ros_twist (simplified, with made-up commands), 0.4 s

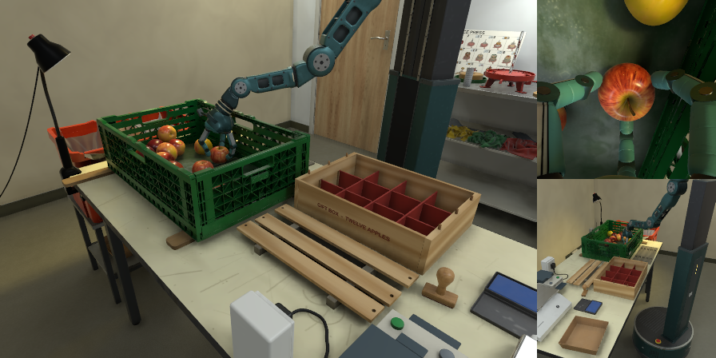R 590 -120 66, 5 -17 -98, -99 -14 -3, 63, tips 0 -39 152, 34 20 152, -36 21 152. Base. Camera 755 1016 532, -26 -85 -45, -96 30 0

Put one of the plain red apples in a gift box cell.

twist: {linear: {x: 0.000, y: 0.004, z: 0.033}, angular: {x: 0.00, y: 0.00, z: 0.00}}
gripper: {position: 0.048}
thumb: {thumb_x: 0.000, thumb_y: 0.000, thumb_z: 0.000}
index: {index_x: 0.000, index_y: 0.000, index_z: 0.000}
middle: {middle_x: -0.003, middle_y: 0.001, middle_z: 0.002}
cmd_vel: {linear: {x: 0.000, y: 0.000}, angular: {z: 0.000}}
